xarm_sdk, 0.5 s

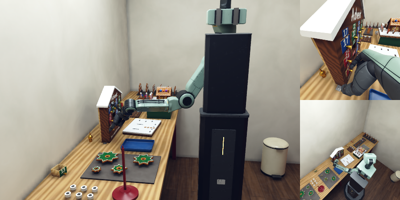R 20 698 959, -9 57 -82, 100 5 -7, 42, tips 20 14 149, 19 98 150, 8 52 89, -13 49 79. Base. Camera -1558 207 1611, 95 14 -28, 14 -99 -2
arm.set_servo_cartesian([19.8, 697.7, 959.3, -174.8, -35.0, 89.9])
arm.set_gripper_position(312)
arm.move_thumb(19.5, 14.0, 148.8)
arm.move_index(19.3, 98.5, 149.9)
arm.move_middle(8.3, 52.2, 89.4)
arm.move_ring(-13.5, 48.7, 79.5)
base.move(0.0, 0.0, 0.0)

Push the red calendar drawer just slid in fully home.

arm.set_servo_cartesian([19.2, 703.0, 959.5, -174.8, -35.1, 90.0])
arm.set_gripper_position(310)
arm.move_thumb(19.4, 14.0, 148.8)
arm.move_index(20.4, 98.4, 149.7)
arm.move_middle(7.9, 52.6, 89.1)
arm.move_ring(-13.5, 48.3, 79.1)
base.move(-0.1, 0.0, 0.0)
